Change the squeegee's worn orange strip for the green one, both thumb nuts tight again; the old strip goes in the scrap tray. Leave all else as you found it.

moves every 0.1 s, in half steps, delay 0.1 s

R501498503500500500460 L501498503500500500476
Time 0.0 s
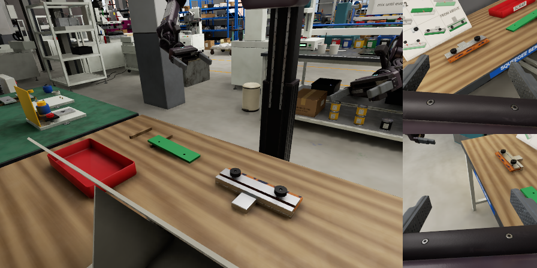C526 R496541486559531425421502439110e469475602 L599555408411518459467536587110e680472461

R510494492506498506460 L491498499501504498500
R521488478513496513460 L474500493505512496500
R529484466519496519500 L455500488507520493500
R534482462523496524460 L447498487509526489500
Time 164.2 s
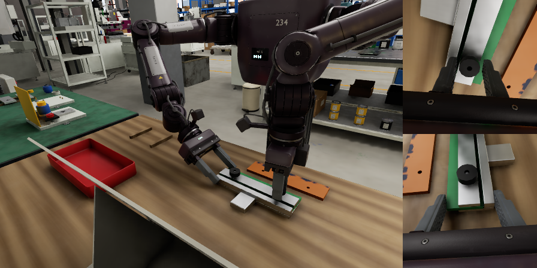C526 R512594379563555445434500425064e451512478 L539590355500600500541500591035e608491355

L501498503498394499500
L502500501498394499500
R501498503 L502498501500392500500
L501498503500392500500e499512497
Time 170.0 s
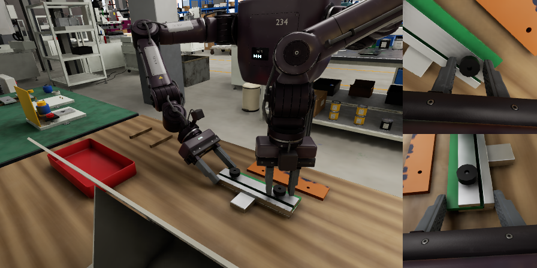C526 R512594379563555445434500425064e451511478 L539590355500600500599500488036e605485357

L501498503500454500500
L501498503500414500500
L501498503500396500500e500516496
L502498501500394500500
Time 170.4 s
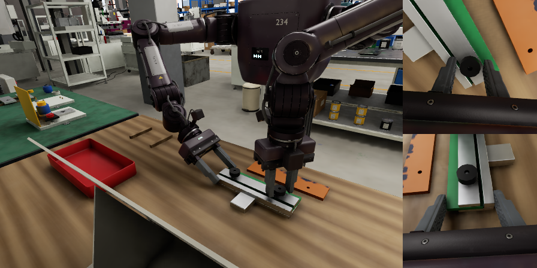C526 R512594379563555445434500425064e451511478 L539590355500600500595500532034e606487356

L501498503500394500500
L502500504500392500500
L502500501500394500500
L502498501500394500500e498514496
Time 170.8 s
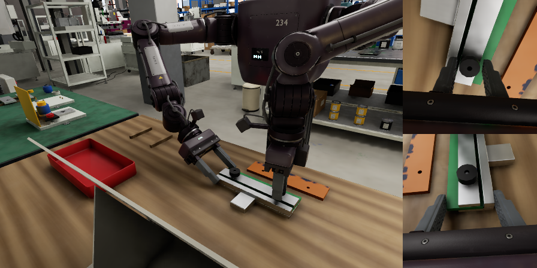C526 R512594379563555445434500425064e451512479 L539590355500600500541500591034e608491355

L501498503498392499500
L501498503498394499500
L502500501500394500500
L502498501500394500500e499514497
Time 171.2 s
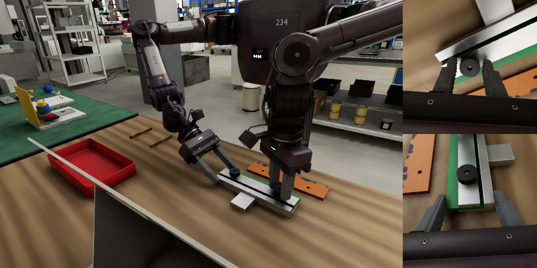C526 R512594379563555445434500425064e451511478 L539590355500600500461500592034e609495354

L501498503500394500500e494494501
L501498503500394500500
L501498503500394500500e496504500
L501500503500392500500e493498500
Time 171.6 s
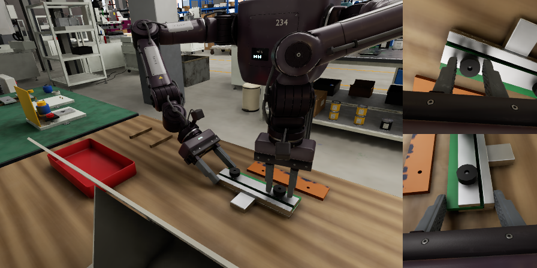C526 R512594379563555445434500425064e451512478 L539590355500600500406500535034e609496354

L501498503498394499500e493496500
L501498503498394499500
L501498503500392500500e496504500
L502498501500392500500e493498500
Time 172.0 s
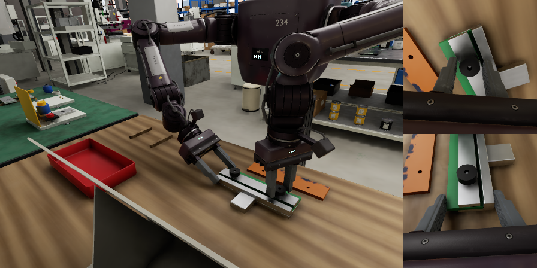C526 R512594379563555445434500425064e451512478 L539590355500600500411500455034e609497354

L502498501500394500500
L502500501500394500500e496502500
L502500504500394500500e492492502
L501496503500394500500
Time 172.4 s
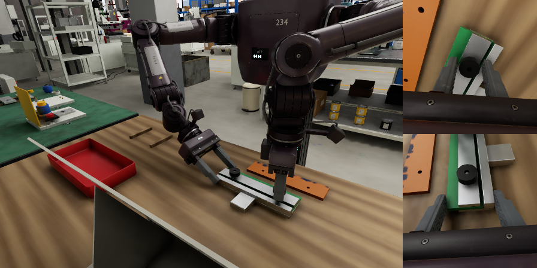C526 R512594379563555445434500425064e451511478 L539591355500600500472500404034e609497354

L501498503500392500500e496502500
L502500501500392500477e492494502
L502498501500394500500
L501498503500402500500
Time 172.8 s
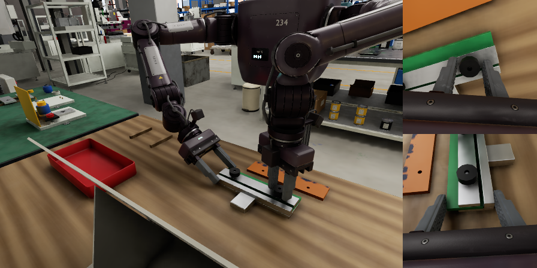C526 R512594379563555445434500425064e451512479 L539590355500600500551500414034e609496354

L501498503500438500500
hold
hold
L502498501500500500500
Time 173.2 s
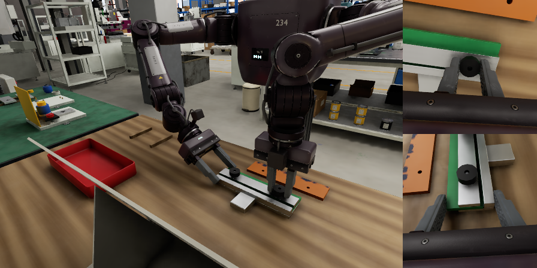C526 R512594379563555445434500425064e451512479 L539590355500600500579500439026e609498354

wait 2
L502498501500546500500e492488502
L502498501500592500500
L501498503500606500500
L501498503500606500500e491482503
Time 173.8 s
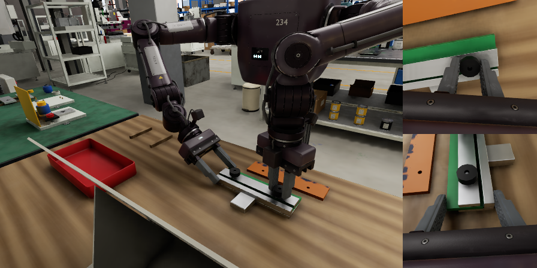C526 R512594379563555445434500425064e451511478 L539590355500600500554500416026e609496354

L501498503500606500500
L501498503500608500500
L501498503500606500500e490482505
L502498501500606500500
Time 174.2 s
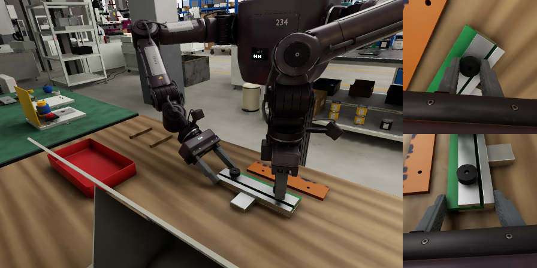C526 R512594379563555445434500425064e451511478 L539590355500600500466500406026e608493355

L502498501500608500500
L502498501500608500500
L502498501500606500500e493498500
L501498503500606500500
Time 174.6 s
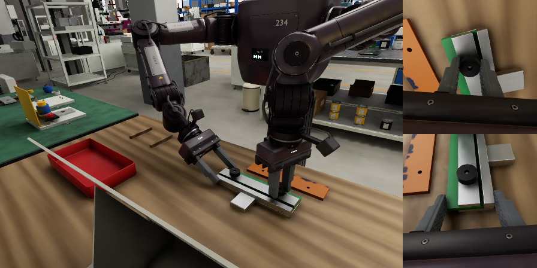C526 R512594379563555445434500425064e451512478 L539590355500600500408500461026e607489356

L501498503500606500500e494506498
L501498503500608500500
L502498501500608500500e493502500
L502498501500606500500
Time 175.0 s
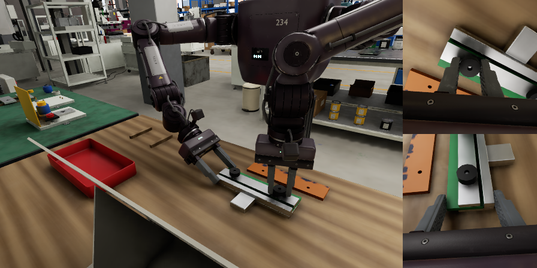C526 R512594379563555445434500425064e451511478 L539590355500600500409500541026e607489356

L502498501500606500500
L502498501500608500500e497506498
L501498503500606500500
L501498503500606500500
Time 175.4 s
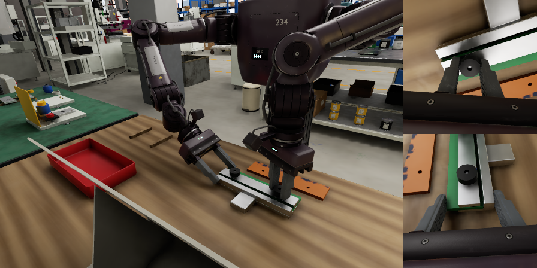C526 R512594379563555445434500425064e451511478 L539591355500600500459500591026e607489356

L501498503500608500500e496504500
L501498503500608500500
L502498501500606500500e497508498
L502498501500606500500
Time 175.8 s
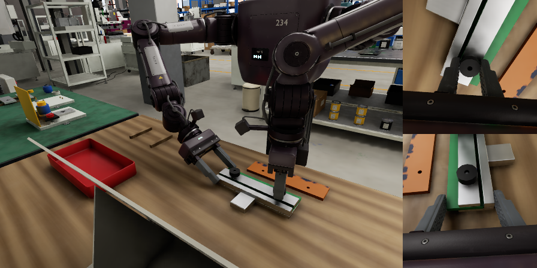C526 R512594379563555445434500425064e451512479 L539591355500600500548500588026e607489356

L502498501500606500500
L501498503500608500500
L501498503500608500500
L501498503500600500510
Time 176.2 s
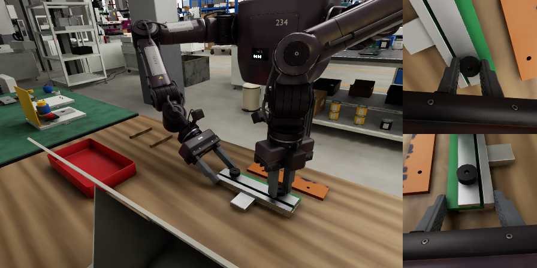C526 R512594379563555445434500425064e451512478 L539591355500600500597500525026e606487356

L501498503500562500508
hold
hold
hold
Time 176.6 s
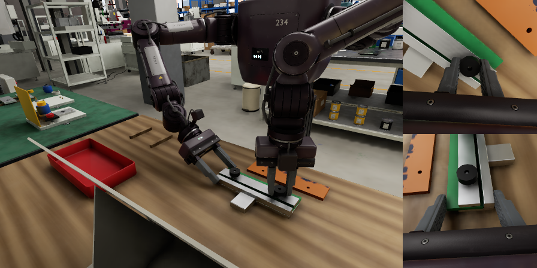C526 R512594379563555445434500425064e451512478 L539591355500600500599500488028e605485357

hold
L502498501500492500500
L502498501500454500500
L502498501500414500500e500512496
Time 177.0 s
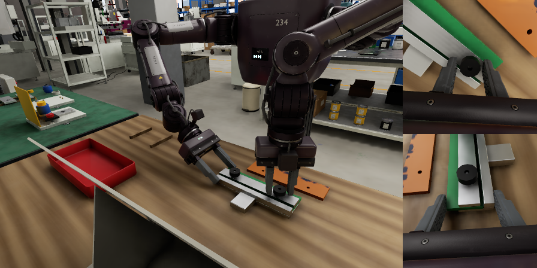C526 R512594379563555445434500425064e451512478 L539590355500600500600500495034e605485357

L501500503500398500500
L501500503500394500500
L502498501500394500500
L502498501500392500500
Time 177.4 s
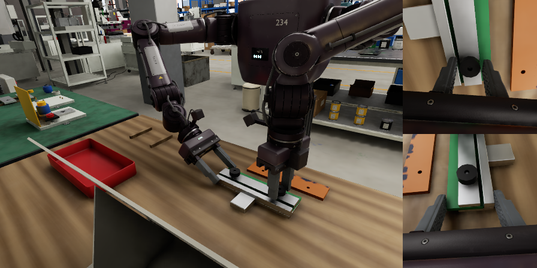C526 R512594379563555445434500425064e451512478 L539591355500600500574500567034e607489356

L501498503498392499500
L501498503498394499500e498514496
L501498503500394500500
L501500503500394500500
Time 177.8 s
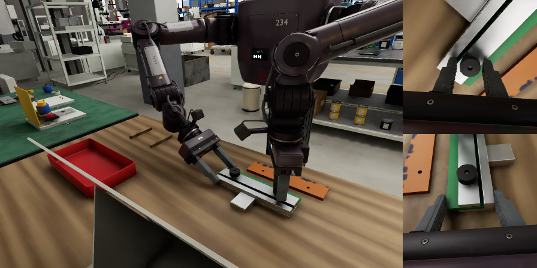C526 R512594379563555445434500425064e451512479 L539590355500600500501500600034e608493355

L502500501500394500500e499512497
L501498503500394500500
L501498503500392500500e496500500
L503498502498392499500
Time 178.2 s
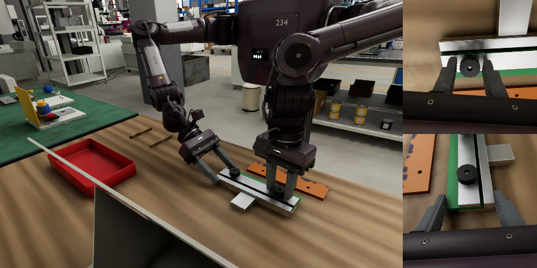C526 R512594379563555445434500425064e451512479 L539591355500600500428500569034e609496354

L501498503498394499500e494508498
L501500503500394500500e493500500
L501498503500394500500e494494501
L501498503500394500500
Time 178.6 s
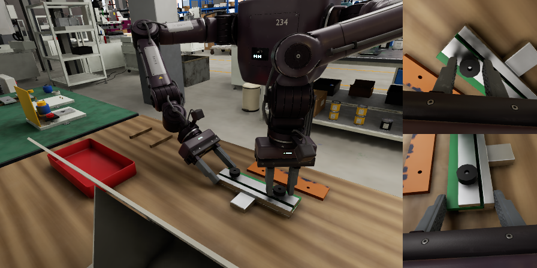C526 R512594379563555445434500425064e451511478 L539591355500600500400500495034e609496354

L502498501500392500500e496502500
L502498501500392500500e494492501
L501498503500394500500
L501498503500394500500e493502500
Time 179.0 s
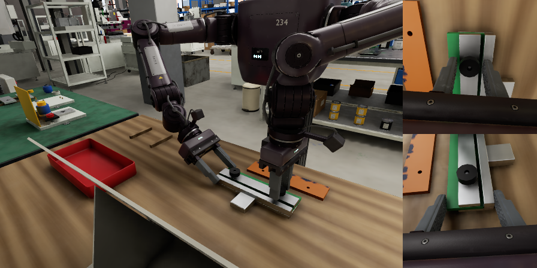C526 R512594379563555445434500425064e451512479 L539590355500600500436500423034e609496354

L502498501500394500500e490498501
L501498503500394500500
L502500501500392500500e493500500
L503500502500392500477e492494502
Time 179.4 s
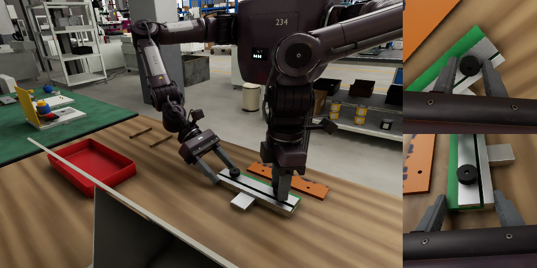C526 R512594379563555445434500425064e451511478 L539591355500600500513500401034e609497354

L501498503500394500500
L501498503500402500500e497512498
L502498501500438500500
L502498501500478500500
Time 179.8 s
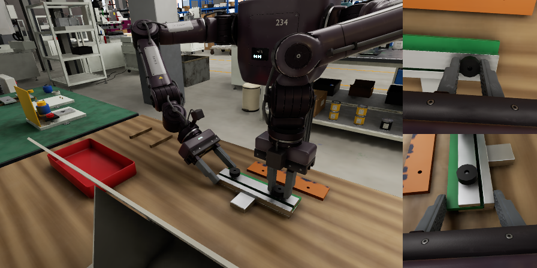C526 R512594379563555445434500425064e451512479 L539591355500600500577500436026e609497354

hold
hold
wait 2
L501498503500546500500
L501498503500592500500e489486502
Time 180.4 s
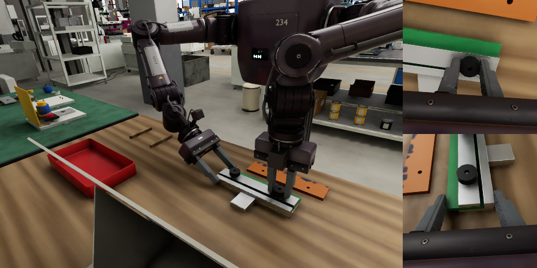C526 R512594379563555445434500425064e451512478 L539591355500600500580500439026e609498354

L501498503500606500500
L501498503500606500500
L501498503500608500500e488484504
L501498503500608500500
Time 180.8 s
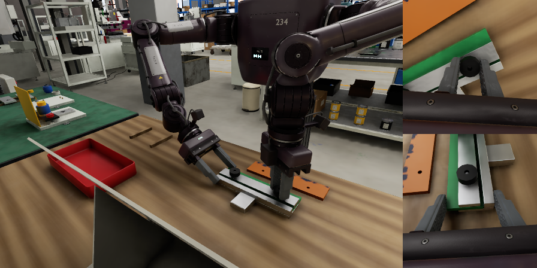C526 R512594379563555445434500425064e451511478 L539591355500600500517500401026e609495354

L502498501500606500500
L502498501500606500500e487480506
L502498501500608500500
L501498503500606500500e494496501
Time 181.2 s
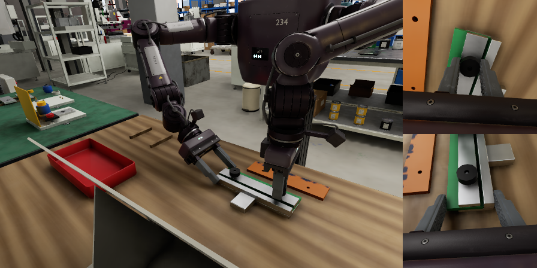C526 R512594379563555445434500425064e451511478 L539591355500600500439500421026e607491355

L501498503500606500500
L502498501500608500500
L502498501500608500500e497506498
L502498501500606500500
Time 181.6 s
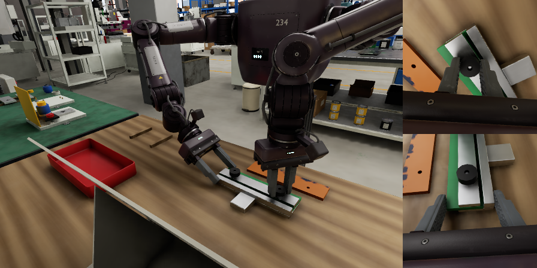C526 R512594379563555445434500425064e451512479 L539591355500600500400500491026e607489356

L502498501500606500500e496502500
L501498503500606500500
L501498503500606500500
L501498503500608500500e497506498
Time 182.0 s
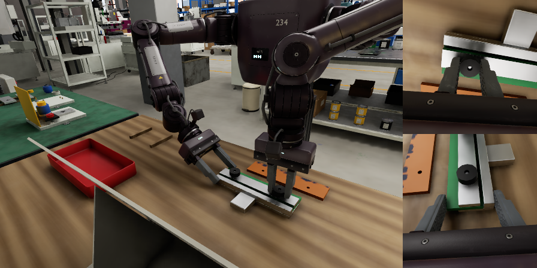C526 R512594379563555445434500425064e451512479 L539591355500600500419500559026e607489356

L501498503500608500500
L502498501500606500500e497508498
L502498501500606500500
L502498501500606500500
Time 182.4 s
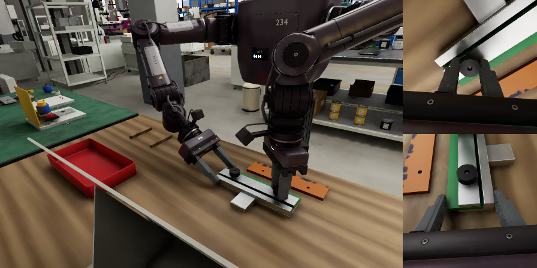C526 R512594379563555445434500425064e451511478 L539591355500600500488500599026e607490356

L501498503500608500500e498502499
L501498503500608500500
L502498501500606500500
L502498501500606500500
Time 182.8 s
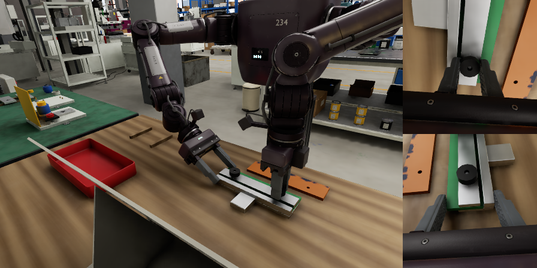C526 R512594379563555445434500425064e451511479 L539591355500600500572500570026e607489356

L501498503500608500500
L501498503500600500510
L501498503500562500509
hold
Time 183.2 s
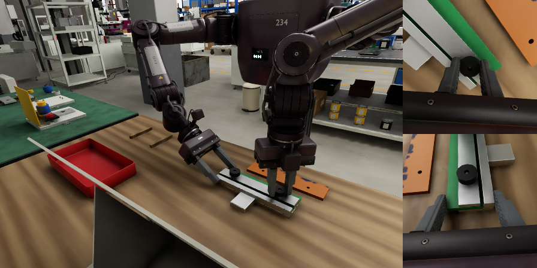C526 R512594379563555445434500425064e451512478 L539591355500600500600500506026e605486357

hold
L502498501500492500500
L502498501500454500500
L502498501500414500500
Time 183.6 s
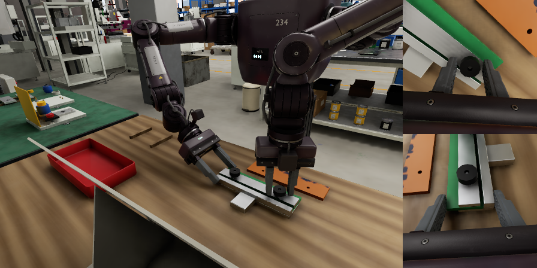C526 R512594379563555445434500425064e451512478 L539591355500600500600500490035e605485357

L501500503500396500500e499516494
L501498503500394500500
L501498503500394500500
L502500501500394500500
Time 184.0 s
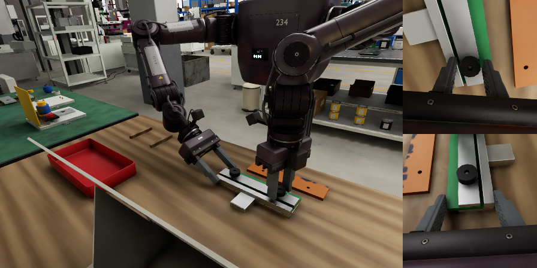C526 R512594379563555445434500425064e451511478 L539591355500600500581500559035e607489356

L502500501500394500500
L501498503500394500500e498516496
L501498503500392500500
L501498503500392500500
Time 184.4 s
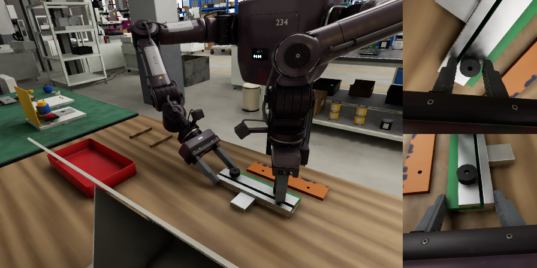C526 R512594379563555445434500425064e451511479 L539591355500600500512500599035e608493355

L502498501500394500500
L501498503500394500500e497512498
L501498503498392499500e493498500
L501498503498394499500e490496501
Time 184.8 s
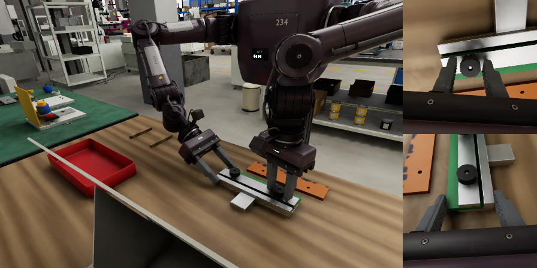C526 R512594379563555445434500425064e451511479 L539591355500600500435500576035e609497354

L501498503500394500500
L501500503500394500500e496500500
L503500502500394500500e492492502
L501498503500392500500
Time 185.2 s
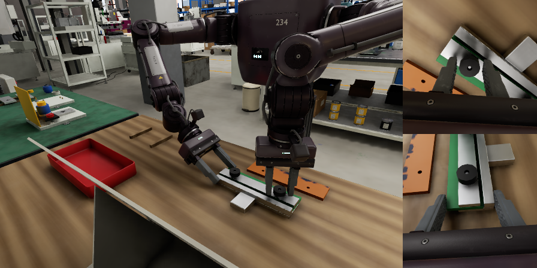C526 R512594379563555445434500425064e451511479 L539591355500600500400500505035e609497354

L501498503500392500500e496502500
L502498501500394500500e494494501
L501498503500394500500
L501498503500394500500e493502500
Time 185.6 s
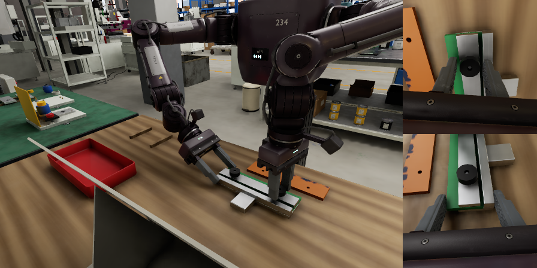C526 R512594379563555445434500425064e451512478 L539591355500600500429500430035e609496354

L502498501500394500500e492492502
L502498501500392500500
L501498503500392500500e494506498
L501500503500394500477e490496501
